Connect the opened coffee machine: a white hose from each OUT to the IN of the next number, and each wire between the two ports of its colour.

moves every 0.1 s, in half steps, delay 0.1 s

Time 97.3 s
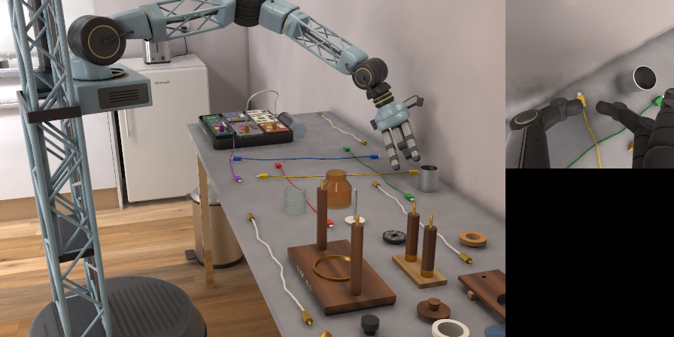C520 R615637642543586473463490408020t500477658i530625657m500520660r470625657e496526716

R482534514
R481544516500502500500e495522515
R489542510e497524510
R494528504e500518504
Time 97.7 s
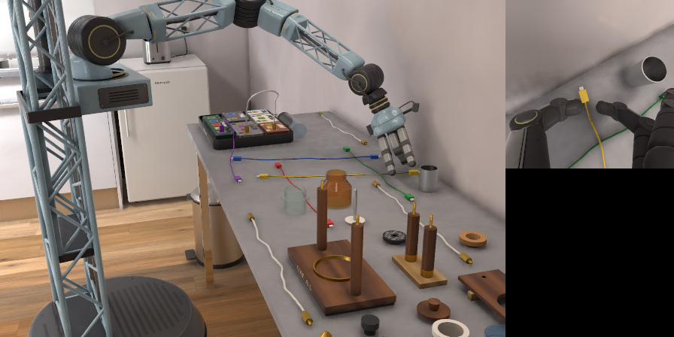C520 R612642644543586473463490408020t500477658i530625657m500520660r470625657e495528718

hold
hold
hold
R500500500
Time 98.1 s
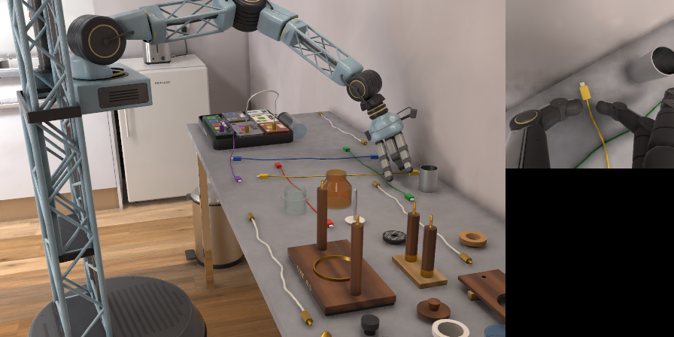C520 R611646645543586473462490408020t500477658i530625657m500520660r470625657e495530718

R500504500
R499506502
R499508502
R500508500
R500510500
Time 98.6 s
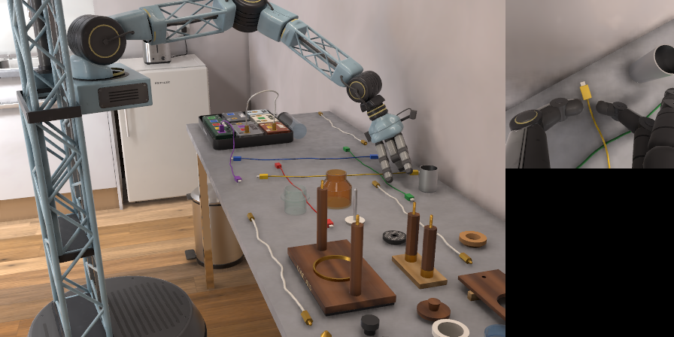C520 R611647645543586473462490408020t500477658i530625657m500520660r470625657e495531718

R500510500
R499508502501500498500
R500506500
R500506500
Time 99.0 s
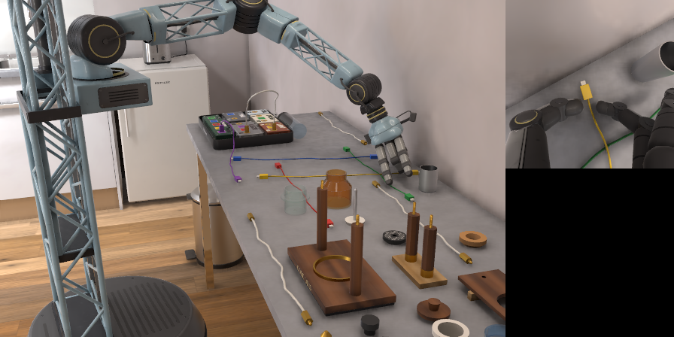C520 R611649645543586473462490408020t500477658i530625657m500520660r470625657e496532718

R500506500
R499506502
R500506500
R500508500
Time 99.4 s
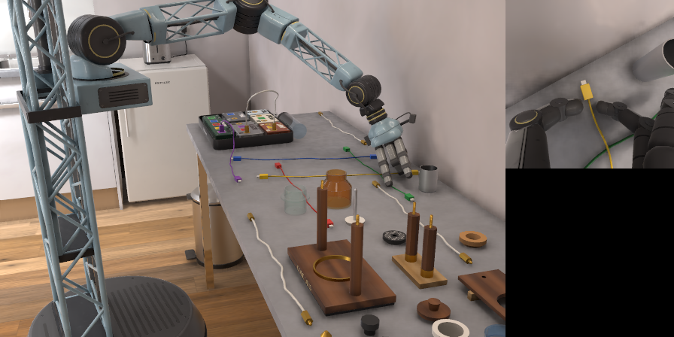C520 R611650645544586473462491408020t500477658i530625657m500520660r470625657e496532717

R500500500
hold
hold
hold
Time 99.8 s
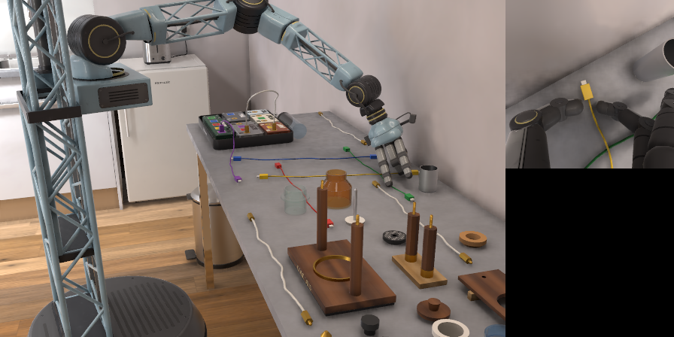C520 R611650645544586474462491408019t500477658i530625657m500520660r470625657e496532717

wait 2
Rt500501500m500499500
R498500499t500505500m500496500
R498502499t500506500m500495500
Rm500495500
Rt500504500m500495500
Rt500503500m500495500
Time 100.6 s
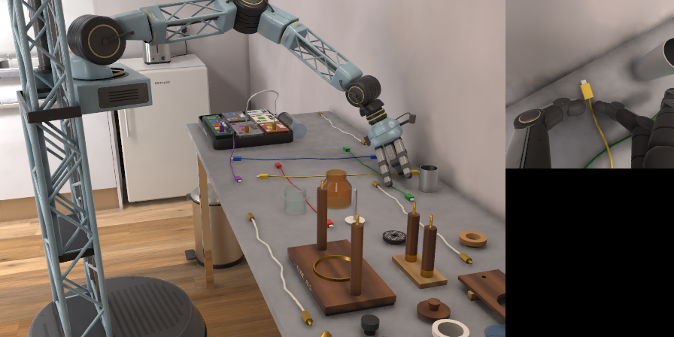C520 R611650645544586474462491408010t500482658i530625657m500516660r470625657e496532717

Rt500503500m500495500
Rt500504500m500495500
Rt500504500m500495500
Rt500504500m500495500
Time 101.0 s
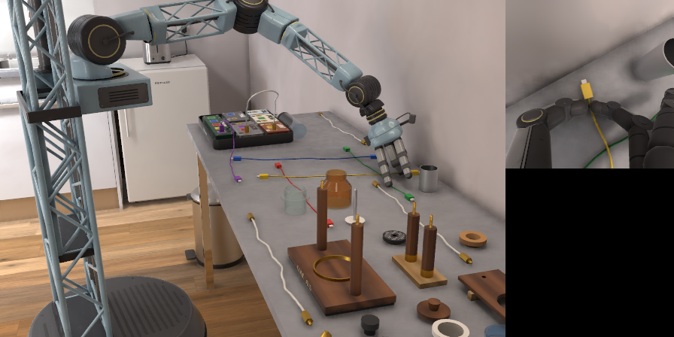C520 R611650645544586474462491408001t500485658i530625657m500510660r470625657e496532717

Rt500504500m500495500
Rt500504500m500495500
Rt500505500
Rt500502498m500495497
